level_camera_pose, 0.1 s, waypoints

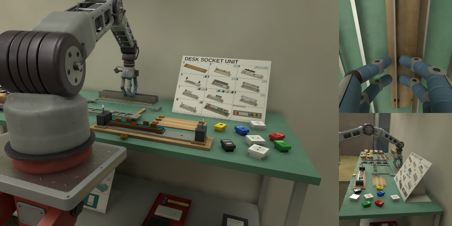R -210 277 1198, 0 100 0, 29 0 96, 12, tips 18 -14 146, 18 14 146, -18 14 146, -18 -14 147. Base. Camera 322, 1 30 95, 100 -4 0
R447569549500600500529500596012t500500500i500500500m500500500r500500500 B500500500

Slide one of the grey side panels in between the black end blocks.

R447569549500600500529500596002t500506500i500495500m500495500r500508499
